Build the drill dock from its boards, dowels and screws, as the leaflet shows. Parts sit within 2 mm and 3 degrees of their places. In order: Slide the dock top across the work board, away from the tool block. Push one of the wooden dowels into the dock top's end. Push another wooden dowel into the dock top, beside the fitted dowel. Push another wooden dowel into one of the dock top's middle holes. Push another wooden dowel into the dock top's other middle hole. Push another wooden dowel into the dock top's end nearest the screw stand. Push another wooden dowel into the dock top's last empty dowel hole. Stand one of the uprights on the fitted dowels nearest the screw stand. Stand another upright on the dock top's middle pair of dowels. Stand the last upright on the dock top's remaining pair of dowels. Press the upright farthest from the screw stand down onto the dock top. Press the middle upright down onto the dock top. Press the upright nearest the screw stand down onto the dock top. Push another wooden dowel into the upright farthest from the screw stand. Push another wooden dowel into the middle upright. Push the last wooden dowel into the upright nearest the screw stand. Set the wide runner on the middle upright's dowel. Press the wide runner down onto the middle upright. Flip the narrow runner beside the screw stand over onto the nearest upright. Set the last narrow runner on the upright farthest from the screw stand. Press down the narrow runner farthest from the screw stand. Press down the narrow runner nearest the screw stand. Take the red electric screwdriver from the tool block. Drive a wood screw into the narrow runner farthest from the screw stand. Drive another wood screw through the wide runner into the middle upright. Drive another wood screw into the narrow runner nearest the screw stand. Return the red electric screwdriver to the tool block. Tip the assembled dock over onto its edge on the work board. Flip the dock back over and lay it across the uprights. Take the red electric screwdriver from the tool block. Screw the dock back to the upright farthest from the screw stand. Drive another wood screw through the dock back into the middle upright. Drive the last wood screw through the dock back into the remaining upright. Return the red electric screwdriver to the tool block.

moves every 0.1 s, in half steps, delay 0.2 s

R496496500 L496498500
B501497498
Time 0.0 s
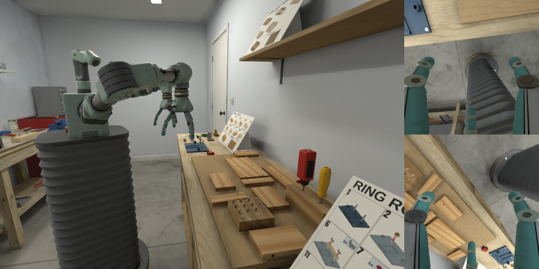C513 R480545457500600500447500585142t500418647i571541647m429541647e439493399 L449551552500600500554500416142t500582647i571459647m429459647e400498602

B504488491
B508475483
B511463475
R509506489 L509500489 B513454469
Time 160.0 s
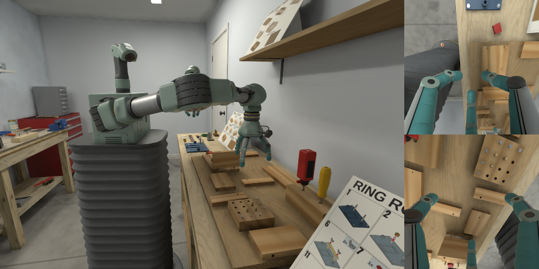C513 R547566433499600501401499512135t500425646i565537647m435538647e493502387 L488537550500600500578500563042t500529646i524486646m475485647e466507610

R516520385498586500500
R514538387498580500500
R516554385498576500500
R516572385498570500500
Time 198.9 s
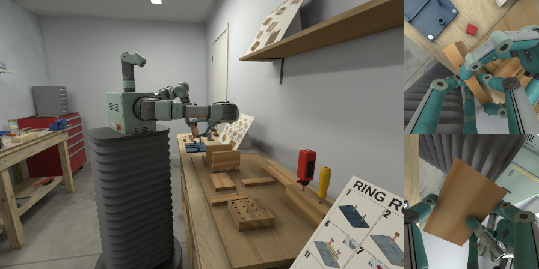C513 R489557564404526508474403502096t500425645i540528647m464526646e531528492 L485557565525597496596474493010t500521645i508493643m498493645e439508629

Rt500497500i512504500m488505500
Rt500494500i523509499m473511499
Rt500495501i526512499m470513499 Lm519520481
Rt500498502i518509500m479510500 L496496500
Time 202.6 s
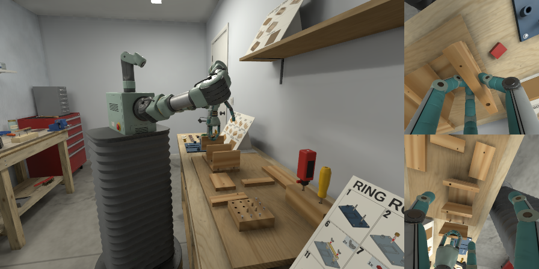C513 R521537501500600500400500508142t500419646i571541647m429541646e512501435 L519579562500600500477500597009t500522646i507494642m497494645e458527597

Rt500506500i496497500m505497500 L500500498496502496500
L502502498493504491500
Rt500505500i496498500
Rt500503500i496498500m504498500
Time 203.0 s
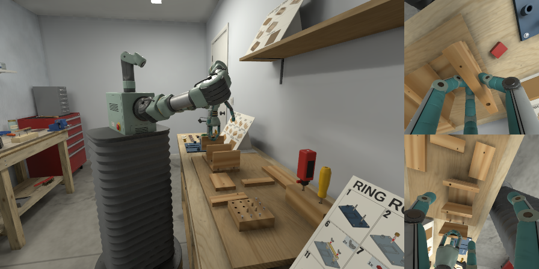C513 R521538501500600500400500508140t500422646i568539647m433539647e512501435 L519579561501600500478500598009t500522646i507494642m497494645e458528597

Ri496498500m504498500 L496498500498502498500
Rt500502500i496498500m504498500
Rt500503500i497498500m504498500
Rt500503500i497498500m504498500 L496496500
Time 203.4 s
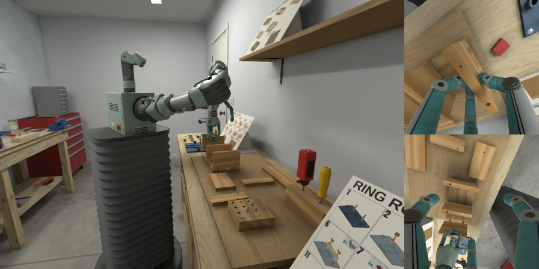C513 R521537501500600500400500508129t500427646i563536647m438536647e512501435 L520580561503600497479504598009t500522646i507494642m497494645e457529599

Rt500503500i497498500m504498500 Lt501475486m514523484
Rt500503500i497498500m504497500
Rt500503500i496498500m504497500 L496500500502500500500
Rt500503500m504497500 L496506502506500502500
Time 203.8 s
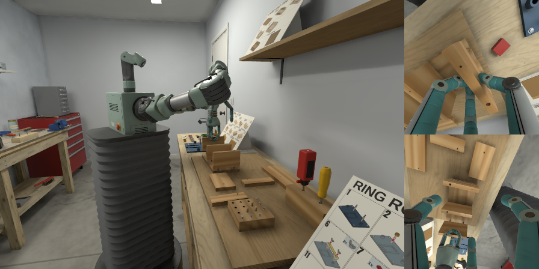C513 R521537501500600500400500508120t500431647i559534647m443534647e512501435 L520580561504600497480504598009t500522646i507494642m497494645e457530599

Rt500503500i496498500m504498500 L494512500508500503500
Rt500504500i496498500m504498500 L494514500508500503500
Rt500504500i496498500m504498500 L494518500
Rt500504500i496498500m504498500 L496522500
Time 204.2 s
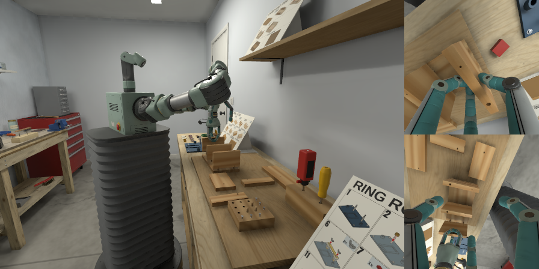C513 R521537501500600500400500508111t500435647i555532647m447530647e512501435 L519582561502600500480501598009t500522646i507494642m497495646e457529598

Rt500503500i496498500m504497500 L496526502
Rt500503500i496498500m504497500 L496528500e500510494
Rt500504500i496498500m504497500 L496528500
Rt500504500i496497500m504498500 Lt501475486m513522485
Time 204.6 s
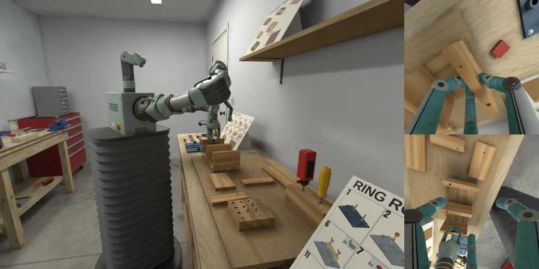C513 R521537501500600500400500508100t500439647i550529647m452528647e512501435 L519584561502600501480499598009t500522645i507494642m497495645e458531597

Rt500504500i496497500m505498500 L496522500t500478489i483512487m524517478
Rt500504500i496497500m504498500
Rt500504500i496498500m504498500
Rt500504500i496498500m504497500
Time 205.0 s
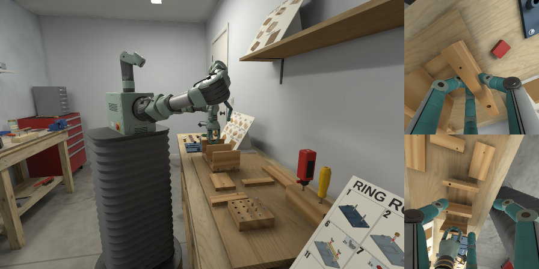C513 R520537501500600500400500508090t500444646i546526647m457525647e512501435 L519586561503600502480499598009t500522645i507494642m497494645e458530597

Rt500504500i496498500m504497500
Rt500505500i496498500m504497500
Rt500505500i496498500m504498500
Rt500505500i496497500m505498500
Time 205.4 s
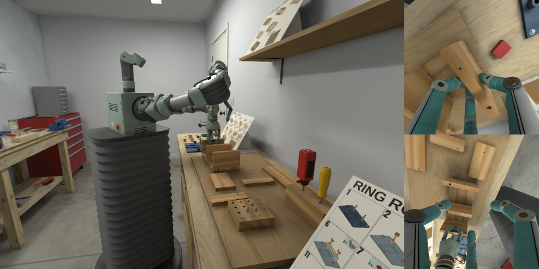C513 R521537501500600500400500508079t500449646i541524647m461522647e512501435 L519586561503600502480499598009t500522645i507494642m497494645e458531597

Rt500505500i496497500m505498500
Rt500505500i496497500m504498500
Rt500505500i495498500m504497500
Rt500505500i495498500m504497500
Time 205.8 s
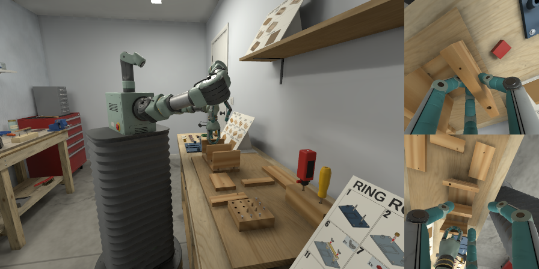C513 R521537501500600500400500508068t500456646i537521647m467520647e512501435 L519586561503600502480499598009t500522645i507494642m497494645e458531597

Rt500505500i495497500m504497500
Rt500505500i495497500m505498500
Rt500505500i495497500m505498500
Rt500505500i495497500m505498500
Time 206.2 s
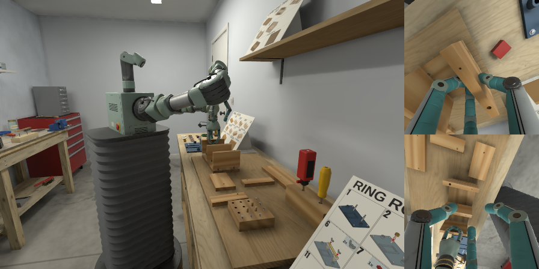C513 R521537501500600500400500508056t500462647i531518647m471516647e512501435 L519586561503600502480499598009t500522645i507494642m497494645e458531597

Rt500505500i495497500m504497500
Rt500505500i495497500m504497500 Lt500484493i487509491m517513486
Rt500505500i495497500m504497500 Lt500495499i496503498m505504497
Rt500505500i495497500m505497500 Lt500501500i501500500m499500500
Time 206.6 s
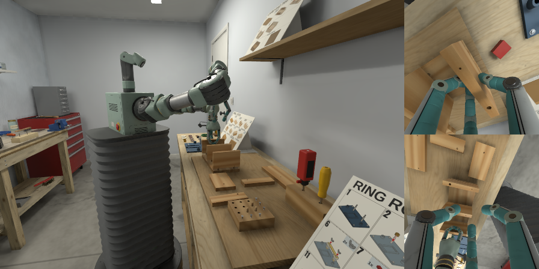C513 R521537501500600500400500508043t500469646i525515647m477514647e512501435 L519586561503600502480499598009t500522645i507494642m497494645e458531597

Rt500505500i495497500m505497500 Lt500502500i502499500m498499500
Rt500505500i495497500m505497500 Lt500503499i502499500m498499499
Rt500505500i495497500m505497500 Lt500504499i504498500m496498499
Rt500505500i495497500m505497500 Lt500509500i511495502m482492500
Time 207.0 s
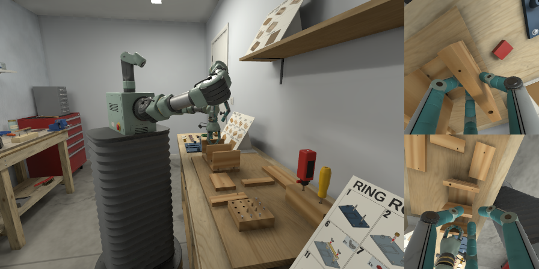C513 R521538501500600500400500508030t500475646i519511647m482510647e512501435 L519588561502600501480499598014t500525646i509492642m495493646e458532597

Rt500505500i495497500m505497500 Lt500507501i513494503m480492501
Rt500505500i495497500m505497500 Lt500502501i511495503m485495501
R498498500t500505500i495497499m505497499 Lt500497501i507497502
Rt500505500i495497499m505497499 Lt500496501i504499502m498500501
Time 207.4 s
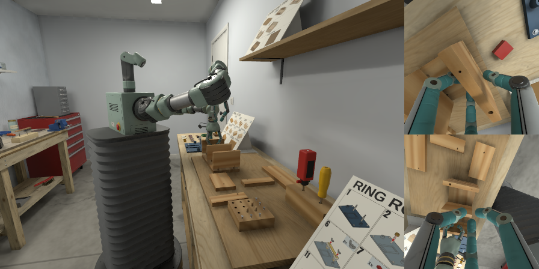C513 R521537501500600500400500508017t500481646i514508647m488507647e512501435 L519588561502600501480499598038t500533646i520488644m479486646e457532597

Rt500505500i495497500m505497500
Rt500505500i496498500m504498500 L496490500
Rt500505500i496497500m504498500 L496466500
Rt500505500i496498499 L496436500
